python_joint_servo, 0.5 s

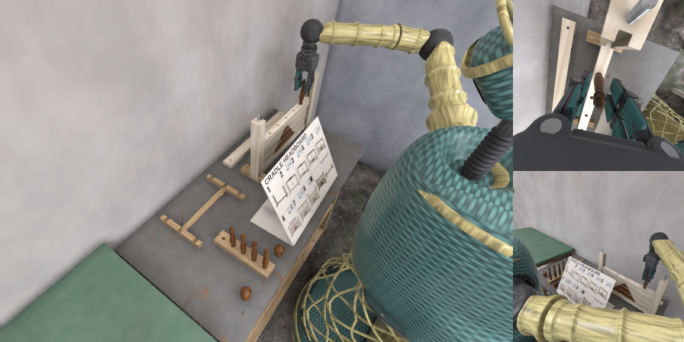R joints 119 65 70 107 103 93 -54, 684 -394 287, 0 0 -100, -100 -8 0, 34. Torso joints 556. Base. Camera 163 591 919, 42 -53 -74, -78 -63 2
arm.servo_j([2.075, 1.133, 1.228, 1.872, 1.801, 1.623, -0.938])
arm.gripper.move(0.034)
torso.move(0.556)
base.move(0.000, 0.000, 0.000)

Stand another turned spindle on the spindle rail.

arm.servo_j([2.146, 1.088, 1.263, 1.876, 1.879, 1.688, -0.957])
